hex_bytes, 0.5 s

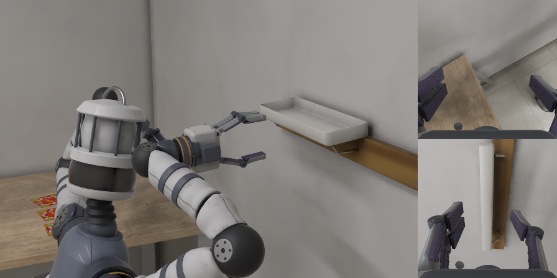R 92 340 1250, 92 -8 38, 8 100 4, 73. L -143 525 1701, 61 78 14, -8 23 -97, 120. Camera 1667, 0 27 96, 100 1 0

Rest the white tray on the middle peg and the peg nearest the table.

done
